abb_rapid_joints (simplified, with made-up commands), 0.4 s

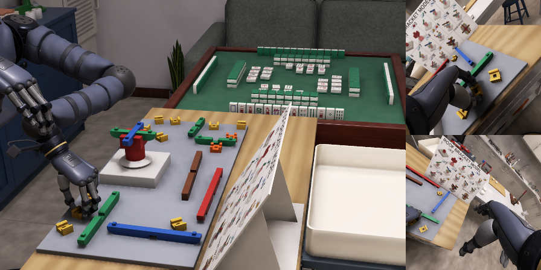R joints 93 77 -51 123 87 -98 43, 424 -334 329, 0 0 -100, 100 0 0, 96, tips 15 -12 123, 21 106 124, 4 106 125, -13 107 122, -28 104 102. L joints 71 -2 -94 104 32 -93 92, 416 -152 32, 4 -1 -100, -97 24 -4, 26, tips 15 -27 124, 24 -67 126, 6 -68 126, -10 -40 63, -21 -39 57. Torso joints 610. Camera 1033 -1199 743, -26 87 -41, 96 28 -2
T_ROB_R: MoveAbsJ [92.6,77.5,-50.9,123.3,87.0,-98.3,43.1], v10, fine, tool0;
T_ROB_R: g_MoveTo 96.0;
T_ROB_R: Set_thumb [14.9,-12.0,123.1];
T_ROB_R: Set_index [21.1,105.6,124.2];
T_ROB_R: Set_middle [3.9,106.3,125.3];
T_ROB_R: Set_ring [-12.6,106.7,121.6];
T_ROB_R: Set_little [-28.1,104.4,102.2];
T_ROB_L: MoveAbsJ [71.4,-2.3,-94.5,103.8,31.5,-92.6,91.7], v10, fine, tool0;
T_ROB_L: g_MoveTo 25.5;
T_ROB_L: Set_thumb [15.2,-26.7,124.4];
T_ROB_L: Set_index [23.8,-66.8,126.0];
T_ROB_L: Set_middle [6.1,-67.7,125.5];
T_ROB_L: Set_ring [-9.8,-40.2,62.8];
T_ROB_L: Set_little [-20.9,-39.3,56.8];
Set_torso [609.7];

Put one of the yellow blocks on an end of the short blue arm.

T_ROB_R: MoveAbsJ [92.6,77.4,-50.9,123.3,87.0,-98.3,43.1], v10, fine, tool0;
T_ROB_L: MoveAbsJ [74.6,-0.3,-89.2,108.5,35.8,-97.2,90.0], v150, fine, tool0;
T_ROB_L: g_MoveTo 10.8;
T_ROB_L: Set_thumb [16.8,-38.5,121.3];
T_ROB_L: Set_index [23.0,-59.3,123.7];
T_ROB_L: Set_middle [6.0,-62.4,124.2];
T_ROB_L: Set_ring [-9.8,-40.2,58.9];
T_ROB_L: Set_little [-20.9,-39.3,54.8];
